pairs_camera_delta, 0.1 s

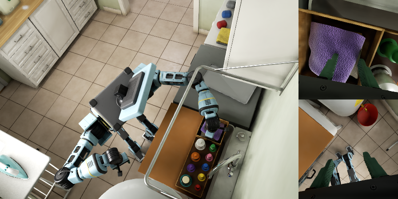R -162 406 1459, 16 47 87, -87 48 -10, 66. L 409 221 1542, 20 39 90, -42 86 -28, 45. Base. Camera 1596, -16 -47 -87

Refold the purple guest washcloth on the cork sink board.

R: position x=+0 y=+0 z=-1 rotation rx=+0.0 ry=+0.1 rz=+0.0 | L: position x=+2 y=+6 z=+9 rotation rx=-0.1 ry=+0.1 rz=+0.0 grip=-4
